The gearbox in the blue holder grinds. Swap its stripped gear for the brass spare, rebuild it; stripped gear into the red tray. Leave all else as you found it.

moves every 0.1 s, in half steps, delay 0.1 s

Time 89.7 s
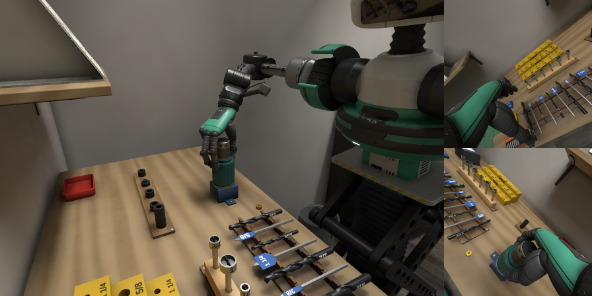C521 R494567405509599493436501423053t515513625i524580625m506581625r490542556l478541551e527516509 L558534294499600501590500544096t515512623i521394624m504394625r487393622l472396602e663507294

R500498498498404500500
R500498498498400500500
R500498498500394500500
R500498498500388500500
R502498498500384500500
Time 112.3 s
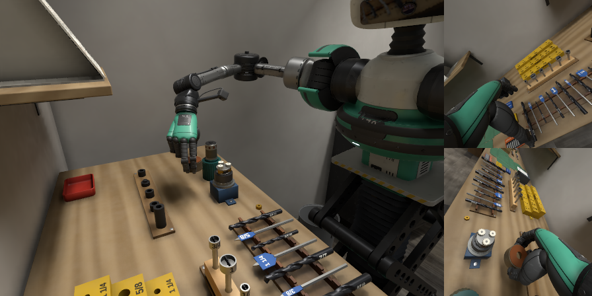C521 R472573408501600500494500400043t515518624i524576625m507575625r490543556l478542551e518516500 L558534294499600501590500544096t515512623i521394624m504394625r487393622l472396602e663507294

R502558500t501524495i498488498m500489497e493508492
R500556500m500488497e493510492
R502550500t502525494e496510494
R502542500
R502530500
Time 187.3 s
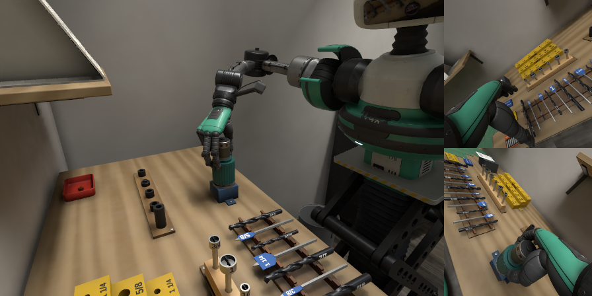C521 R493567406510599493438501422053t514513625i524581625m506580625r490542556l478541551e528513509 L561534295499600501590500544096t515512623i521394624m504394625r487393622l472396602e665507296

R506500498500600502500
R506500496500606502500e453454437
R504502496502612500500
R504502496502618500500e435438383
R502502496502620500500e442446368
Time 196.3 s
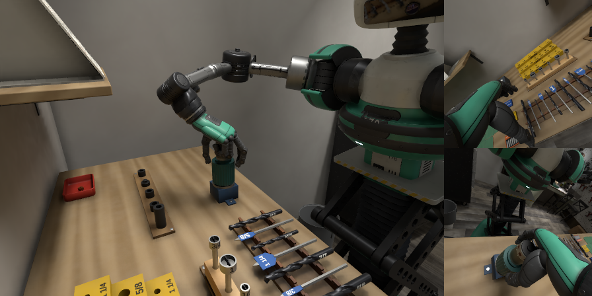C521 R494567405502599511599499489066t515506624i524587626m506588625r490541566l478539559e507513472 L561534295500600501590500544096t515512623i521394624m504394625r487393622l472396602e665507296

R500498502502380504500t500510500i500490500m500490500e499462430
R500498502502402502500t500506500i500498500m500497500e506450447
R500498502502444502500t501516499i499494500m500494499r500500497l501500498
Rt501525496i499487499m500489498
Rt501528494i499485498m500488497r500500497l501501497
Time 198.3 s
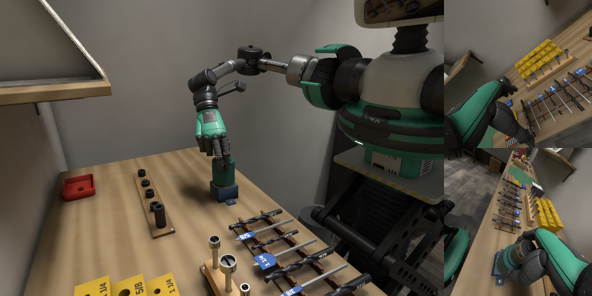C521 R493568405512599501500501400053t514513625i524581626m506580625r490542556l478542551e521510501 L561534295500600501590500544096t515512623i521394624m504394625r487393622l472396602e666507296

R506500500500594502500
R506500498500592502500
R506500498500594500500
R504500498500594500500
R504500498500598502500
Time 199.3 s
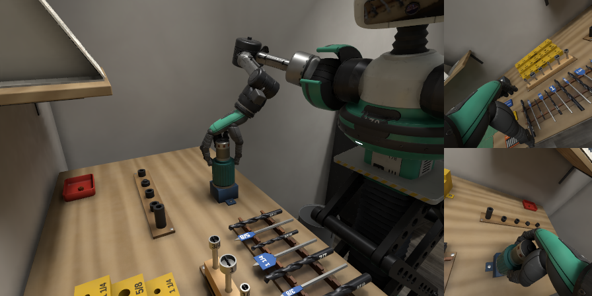C521 R494568406498599487402500520053t514513624i524581626m506580625r489543556l478542551e518503493 L561534295499600500590500544096t515512623i521394624m504394625r487393622l472396602e665507296

R500500494502604500500t503519498i499491499m500492499e465478388
R500500496502562500500t500503500i500499500m500499500
Rt500499500i500501500m500501500
Rt501499500i500502500m500501500
R498500498500482500500t502499500i500502500m500502500
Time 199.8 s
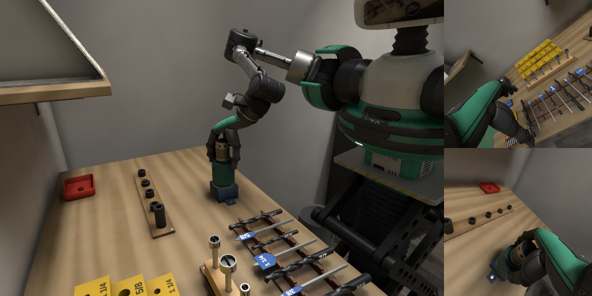C521 R494568405492599491429500571057t513511624i524582626m506582625r489543556l478542551e511498473 L561534295499600501590500544096t515512623i521394624m504394625r487393622l472396602e665507296

R498500498500438500500t502498500i500503500m500502500
R498500500500400500500t501493500i500506500m500507500r500499502l500499501
R500498504498384500500t501495500i500504500m501506500r501498504l501497503e546534625
R500498504498382500500t501498500i500501500m501503500r501497504l501498505
R500498500498382500500m500499500r500499505
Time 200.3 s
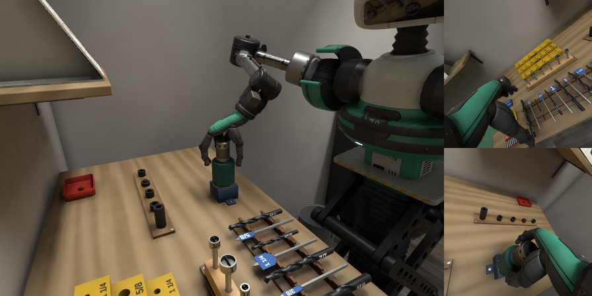C521 R493568405499599488401501512069t515505624i524588626m506589625r490541559l478539553e516502489 L561534295499600501590500544096t515512623i521394624m504394625r487393622l472396602e665507296

R500500498498386502500t500501500r500500504l500500502
R498498498498392502500m500499500r500500504l500500502
R498498500498400500500r500500502
R498498500498404500500r500500502l501500502
R498498498496406500500
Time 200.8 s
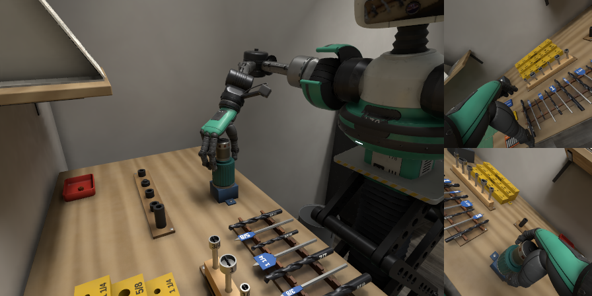C521 R494568405509599493432501427067t515506624i524587626m506588625r490540565l478539558e528513508 L561534295499600501590500544096t515512623i521394624m504394625r487393622l472396602e666507296

R496498498498408500500l500500502
R498498496498404498500l500500501e471486464
R500498496498398498500
R500498496498390500500
R500500498498384500500e441490416
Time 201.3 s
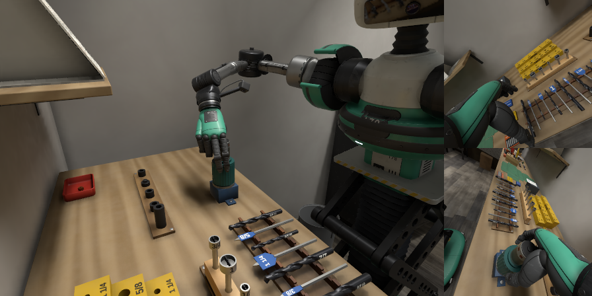C521 R493568405512599502510500400067t515506624i524587626m506588625r490540566l479539559e523512503 L561534295499600501590500544096t515512623i521394624m504394625r487393622l472396602e666507296

R502500498498382500500
R502498496500380500500
R504500498500380500500e456496395
R502500498500380500500
R502500500500380502500e477490403
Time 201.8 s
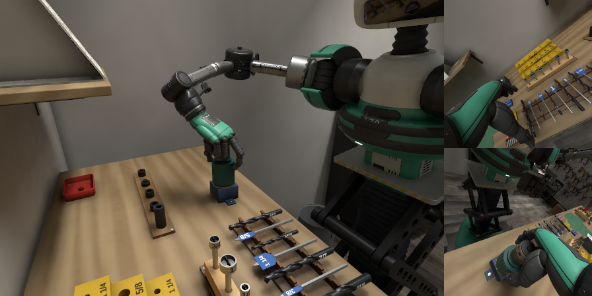C521 R494568405506599510590499457067t515506624i524587626m506588625r490540566l479539559e510511480 L561535295499600501590500544096t515512623i521394624m504394625r487393622l472396602e665507296

R502498500500380502500t500502500m500498500
R502500502502380502500t500507500i500494500m500493500e492486424
R502502502502384502500t500510500i500490500m500495500e501466438
R500500502502418502500t500505500m500495500e507456457
R498498502502462502500t500499500i500502500m500495500
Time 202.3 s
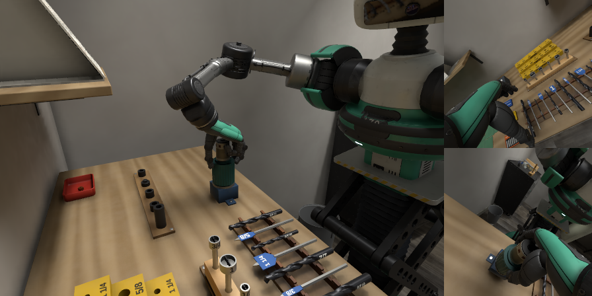C521 R494568405494599509584500554056t515512624i524583626m506583625r490540566l479539559e506508459 L561535295500600501590500544096t515512623i521394624m504394625r487393622l472396602e665507296

Rt500507499i499496499m500496499
Rt501520498i499490499m500492498r500500497l500500498
Rt502530494i499485498m500487496l501500497
R498498500500518502500r500500497
R498500500500560500500t503529494i499483498m500484497r500500497l501501497
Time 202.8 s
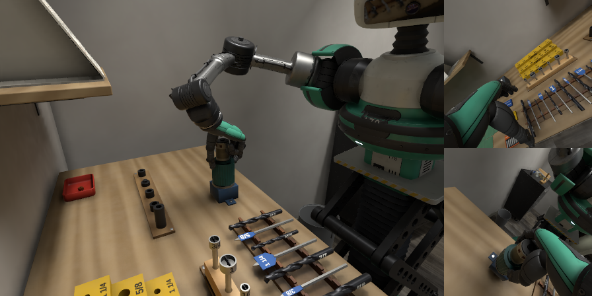C521 R494568405493599510580500560053t515514624i524582625m506581625r490540563l479539557e507504457 L561535295500600501590500544096t515512623i521394624m504394625r487393622l472396602e666507296

R498500500500598500500r500500497e501510546
R498500502500616500500r500500497l500500498
R498500502500620500500r500500497l500500498e510504579
R498498502500620500500
R500498502500620500500t504530494r500501498l500501498e528502602
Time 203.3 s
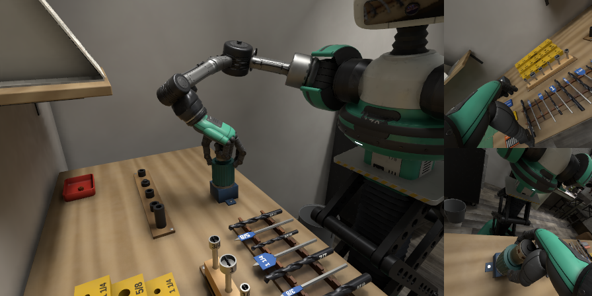C521 R493568405502599512597500478053t514513624i524581625m507581625r491540559l479540554e507507468 L561535295499600501590500544096t515512623i521394624m504394625r487393622l472396602e665507296

R500500502498620500500 Le500504498
R502500502498620500500
R502500502498620500500t504529494i498485498m499486497r499501499l500501499
R502498502500616500500t504528494i498486498m499487497
R502500502500610500500t504527495r499501499l500501499
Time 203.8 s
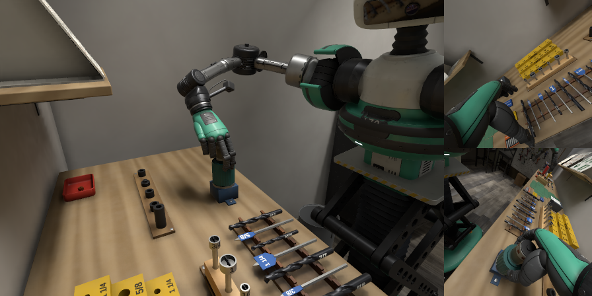C521 R493568405512599504530501405053t515513625i524581625m506580625r490542557l478541552e517509494 L561534295499600501590500544096t515512623i521394624m504394625r487393622l472396602e665508296

R504500502500602502500r500501499
R504500500500596502500t503528494
R506500500500594500500r500501499
R506500500500592500500e513514517
R506500498500592502500t504530494i499486498m500487497
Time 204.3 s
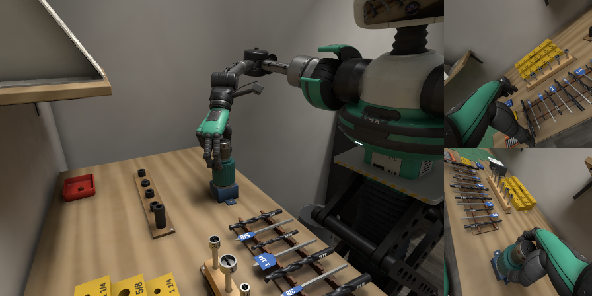C521 R493568406511599494446501416053t514512624i524581625m506580625r490543556l478542551e528512508 L561534295499600501590500544096t515512623i521394624m504394625r487393622l472396602e665508296

R504500498500596502500
R504500498502602502500e462466455
R504500498502608500500
R504500496502614500500e438436400
R504500496502618502500
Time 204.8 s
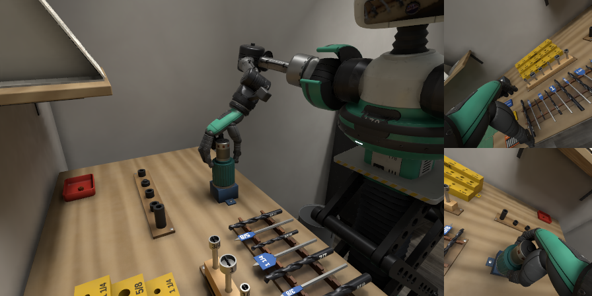C521 R494568406502599487401501487053t514512624i524581625m506580625r490543556l478542551e523508502 L561534295499600501590500544096t515512623i521394624m504394625r487393622l472396602e665508296

R502500496504618502500t506529494
R502500496502618500500t505526495i499488498m500488497e456470373
R502500496502588500500t502512499i499495500m500495499
R500500496502544502500t499500500i500501500m500500501
Rt500499500m500501500
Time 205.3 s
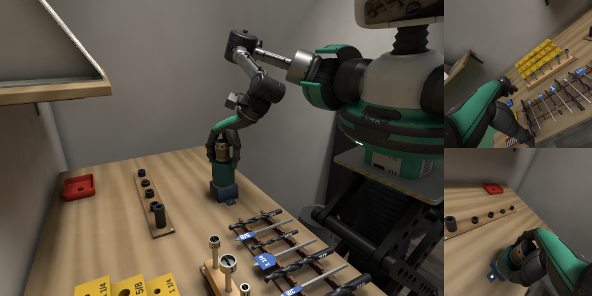C521 R494568405491599491428500570054t513512624i523582625m506581625r490543556l478542551e511499474 L561534295499600501590500544096t515512623i521394624m504394625r487393622l472396602e665508296

R500500498502498500500t501498500i500501500m500501500
R500500500502464498500t502498500i500502500m500502500
R498500500500420498500t501497500i500504500m500503500
R498500502498390500500t501495500i500506500m501506500r500498504l500498504e539522615
R500500502498380500500t501496500i500503500m501504500r500499504l500499503
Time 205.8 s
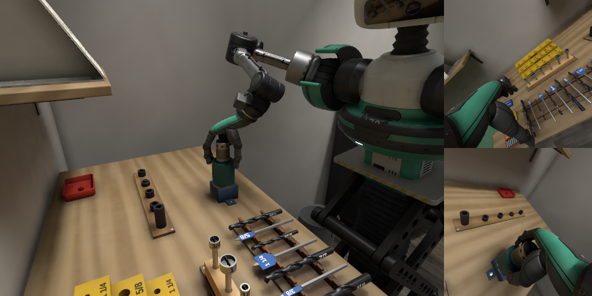C521 R493568405495599489410501543062t513508624i524585625m505585626r490543556l478542551e512500479 L561535295499600501590500544096t515512623i521394624m504394625r487393622l472396602e665508296

R502498502500380500500t501498500r500498507l501498505
R500498500500384502500t501500500l500500503
R498498498498390502500t501501500r500500504l500500503
R498500498498396500500r500500502l500500502e544532553
R498498500498402498500r500500502
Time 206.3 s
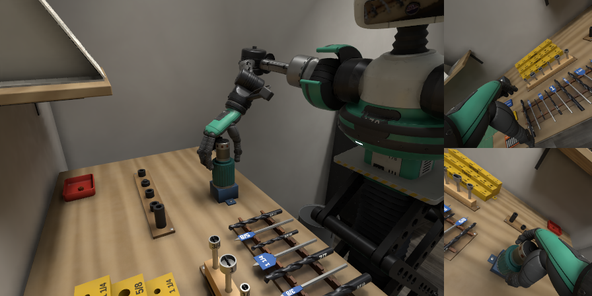C521 R494568405506599491415501448067t515506624i524588625m506588626r490541564l478540557e525511505 L561534295499600501590500544096t515512623i521394624m504394625r487393622l472396602e665508296

R498498498498406500500l501500501
R498498498496408500500r500500501l501500501
R498498498498406500500r500500501e476506480
R498498498498400500500l500499501
R500500496498394498500
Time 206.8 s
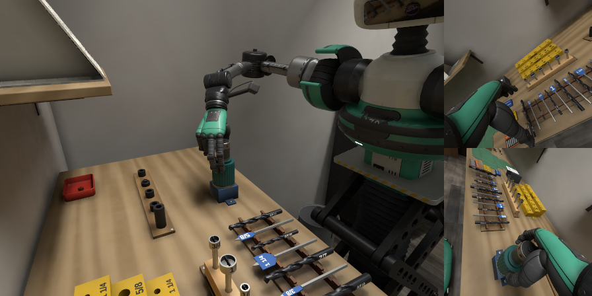C521 R494568405512599498480501402067t515506624i524588625m506588626r490540566l479540559e526514507 L561534295499600501590500544096t515512623i521394624m504394625r487393622l472396602e665508296

R500498496498388498500
R502500498500384500500
R502500498498380500500
R502500498500380500500e450498395
R502500498500380500500
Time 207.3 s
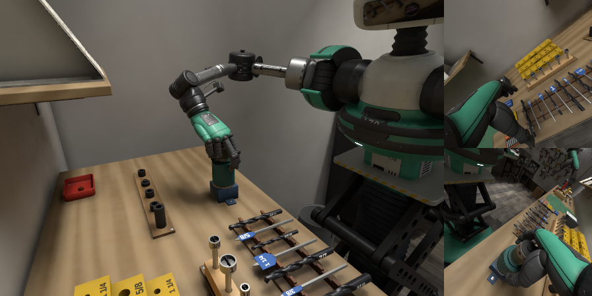C521 R493568405509599508571499430067t515506624i524588625m506588626r490540566l478539559e513514489 L561534295499600501590500544096t515512623i521394624m504394625r487393622l472396602e665508296

R502498498500380502500e470484396
R504502500500380502500
R502498502502380502500t500504500i500496500m500496500e488482415
R502500502502380502500t500510500i500490500m500490500e496468426
R500498502502394502500t500505500i500498500m500498499e506448443
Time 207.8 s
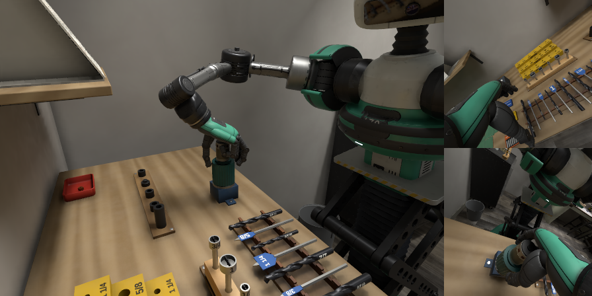C521 R494568405498599511597499526062t515508624i524585625m506586626r490540566l478539559e506512465 L561535295500600501590500544096t515512623i521394624m504394625r487393622l472396602e665508296

R500500502502436502500t501514499i500494500m500494499r500500498l501500498
R498500502502476502500t501523497i499489499m500490498r500500497
Rt502528494i499485498m500487497r500500497l501500497
Rt502527495r500500497
Rt503530493i499482497m500484496r500500497l501500497
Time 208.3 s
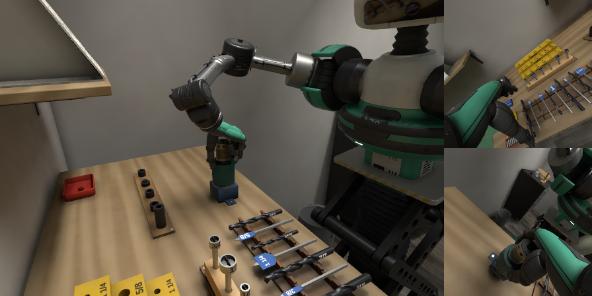C521 R494568405493599510579500561053t515514624i523583625m506582625r490540563l479539557e507506457 L561534295499600501590500544096t515512623i521394624m504394625r487393622l472396602e665508296

R500498502500532502500t505545485i498474495m499477493r500500497e501496510
R498500502500576502500t506551480i498471494m499474492r500500497l500500498
R496500502500608500500t506553478i497470493m499473491r500500497l500500498e502508550
R496500502500618498500l500501498
R498500502500620500500t506551479r500501498e512502581
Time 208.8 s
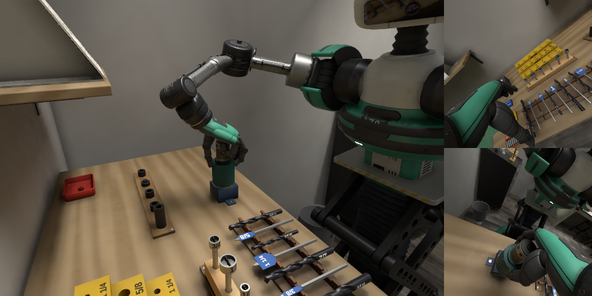C521 R493568405498599512599500512052t514515624i524582625m506581625r490540559l479539553e507506462 L561534295499600501590500544096t515512623i521394624m504394625r487393622l472396602e665508296

R500500502500620500500t506549482i498472494m500475493l500501499
R500500502500618500500t506544485i498475495m500478494l500501499e532500604 Le500502500
R500500502498618500500t506540488i498478496m500480495r499501499
R502500502498618500500t505536490i498481497m500483496l500501499
R502500502498620500500t504532493i498483498m500485497r500501499
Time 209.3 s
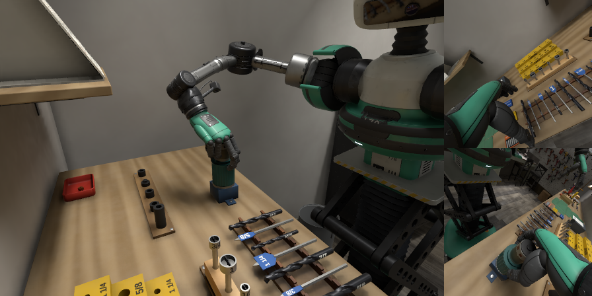C521 R493568405509599508562501422052t514513625i524581625m506580625r490541557l479541551e512507485 L561534295499600501590500544096t515512623i521394624m504394625r487393622l472396602e665508296

R502500502498616498500t504530493m500486497r500501499
R502500502500608500500t504533492i498482497m499485496r500502499
R504500500500602500500t505539489i498479496m499482495
R504500500498596500500t506547484i498474495m499477494e538522545
R506500500498592500500t507551481i498473494m500476493
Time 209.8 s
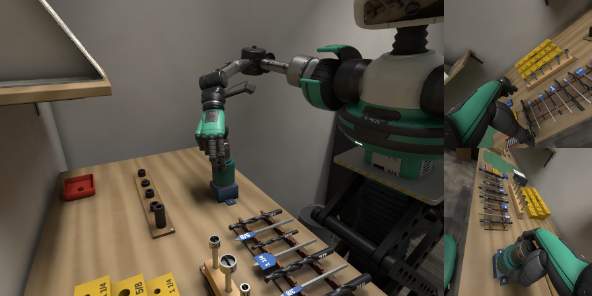C521 R493568405512599498473501404052t514513624i524581625m506580625r490543556l478541551e525511505 L561534295499600501590500544096t515512623i521394624m504394625r487393622l472396602e665508296

R506500498500592500500e509520515
R506500498500594500500t507550482m500477493
R504500498500598500500t508547484i497475495m500478494
R504500496500604500500t508544486i497477496m500480495
R504500496500610500500t507540489i498480497m500482496
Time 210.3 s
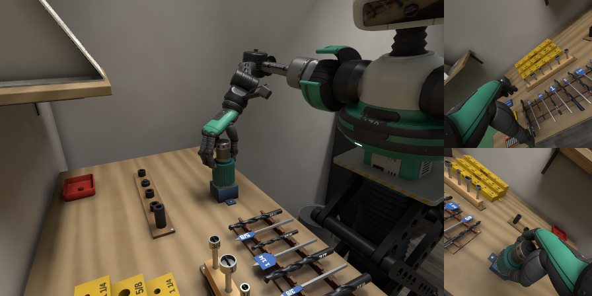C521 R493568406506599489411501454052t513513624i524580625m506580625r490543556l478541551e527514508 L561534295500600501590500544096t515512623i521394624m504394625r487393622l472396602e665508296

R504502496500614502500t507537490i498481497m499484496e436444399
R504502496502618502500t507536491i498481497
R502500496502618500500t507535491i498482497
R502500494502606500500t507537490i498481497m500483496
R500500496502566500500t509539489i498480496m500482495
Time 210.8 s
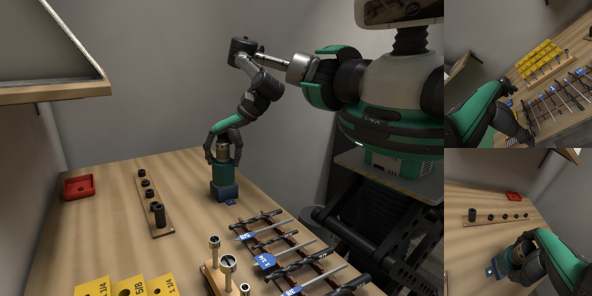C521 R494568405494599489412501548052t511513624i524581625m506580625r490543556l478541551e513503484 L561534295499600501590500544096t515512623i521394624m504394625r487393622l472396602e665508296

Rt513540489i497479496m499480495
Rt519538489
Rt520538490i496481496
Rt518534492i496483497m498481495
R500500500500504500500t509516499i498492500m499491499
Rt499500500i501500500m500500501
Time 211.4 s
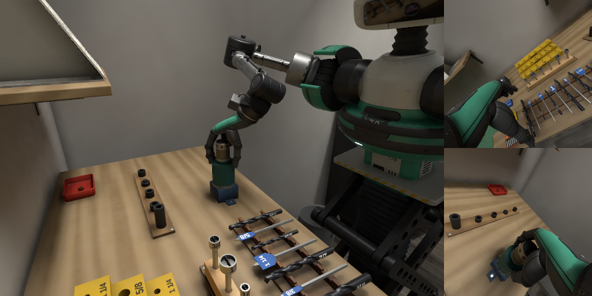C521 R494568405493599491422500563052t505514623i525580625m507582625r490543556l478541551e510503476 L561534295499600501590500544096t515512623i521394624m504394625r487393622l472396602e665508296

Rt500499500i500501500m500501500
Rt500499500i500502500m500502500
Rt501499500i499502500
R500500500500500500500t501497500i500504500m500504500
Rt506489500i499509500m500508500r500498504l500500503
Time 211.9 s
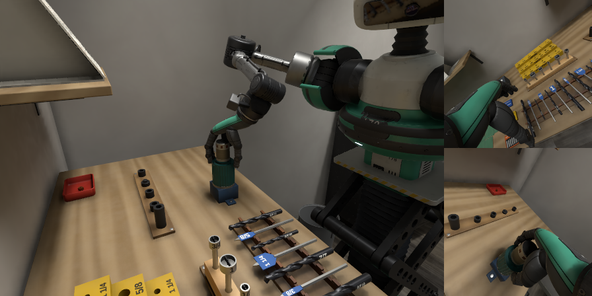C521 R494568405492599491423500564057t504511623i525583626m507584626r490543556l478541551e510503475 L561534295499600501590500544096t515512623i521394624m504394625r487393622l472396602e665508296

R500500502500502500500t508487501i499513500m499513500r500499503l500499503
R500486500t507490501r500498506l501498506e504486498
R500466500t505496500i499504499m499504499r500499504l500499503
R500444500i499500500m500499499r500500504
R502430500t502500500r500500502l500500502e513470509
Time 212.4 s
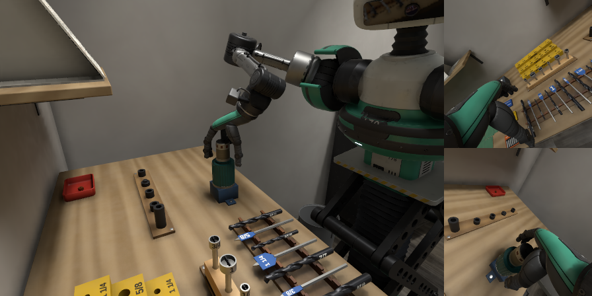C521 R494564405492599491423500564083t513498624i524595625m506597626r490541562l478540556e511500475 L561534295499600501590500544096t515512623i521394624m504394625r487393622l472396602e665508296

R500424500m500499500r500500502e519456507
R500420500m500499500r500500502e525446506
R492430521502494500500r500500502l500500501e532454528
R479438546504486498500r500499501l501500501e535478560
R468456577506478496500r500499501e537512589
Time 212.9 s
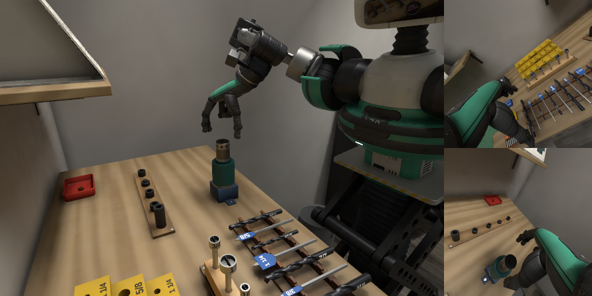C521 R493546407493599491422500562082t515498624i523595626m506595625r490541565l478540558e516490479 L561535295499600501590500544096t515512623i521394624m504394625r487393622l472396602e665508296

R459468597508472493500e540540603
R456478604510470493500l500499501e544554605
R457480600512468495500e543564591
R464486581510474497500
R474490560508480499500
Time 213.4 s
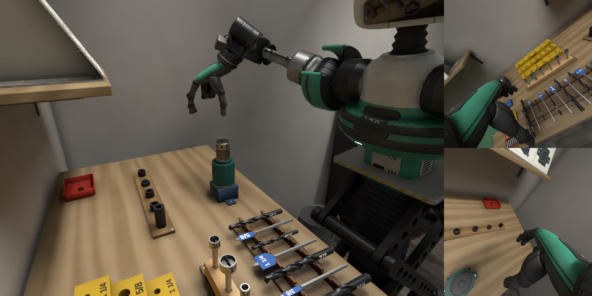C521 R483538431499600497409501541082t515498624i523595626m506595625r490540566l479539560e526499503 L561534295499600501590500544096t515512623i521394624m504394625r487393622l472396602e665508296

R485494535
R493498515502496500500
hold
hold
hold
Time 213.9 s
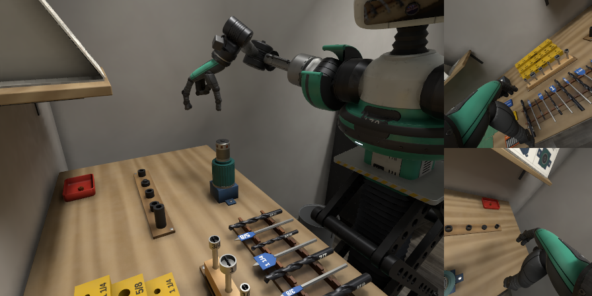C521 R480538438500600499406500535082t515498624i523595626m506595625r490540566l479539560e530506509 L561534295499600501590500544096t515512623i521394624m504394625r487393622l472396602e665508296

hold
hold
hold
hold
hold
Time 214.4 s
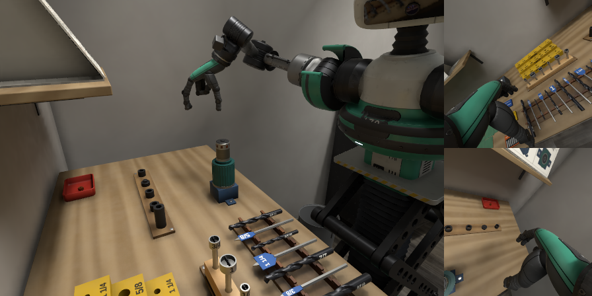C521 R480538438500600500406500535082t515498624i523595626m506595625r490540566l479539560e530506509 L561534295499600501590500544096t515512623i521394624m504394625r487393622l472396602e665508296

hold
hold
hold
hold
hold
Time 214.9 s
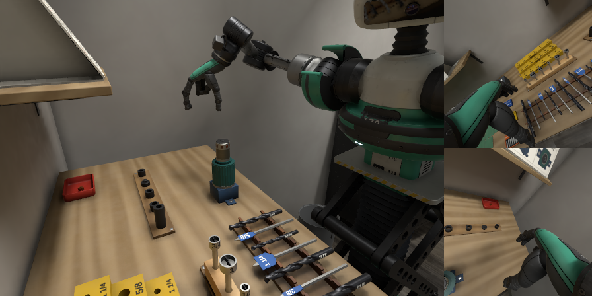C521 R480538438500600500406500535082t515498624i523595626m506595625r490540566l479539560e530506509 L561534295499600501590500544096t515512623i521394624m504394625r487393622l472396602e665508296

done
